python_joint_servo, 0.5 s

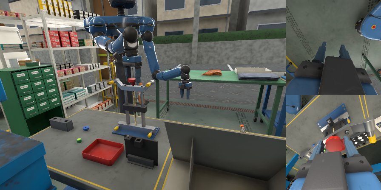R joints -10 73 33 0 -106 -108, 741 -94 1054, -1 0 -100, 88 47 -1, 64. L joints 25 12 98 0 -108 -88, 471 397 801, 3 2 -100, -89 -46 -3, 44. Torso joints 633. Base. Camera 1529 -275 1231, -91 27 -31, 29 95 -4
right.servo_j([-0.182, 1.274, 0.576, -0.001, -1.856, -1.884])
right.gripper.move(0.064)
left.servo_j([0.434, 0.212, 1.709, -0.002, -1.889, -1.529])
left.gripper.move(0.044)
torso.move(0.633)
base.move(0.000, 0.000, 0.000)

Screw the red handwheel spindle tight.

right.servo_j([-0.182, 1.269, 0.585, 0.000, -1.855, -2.643])
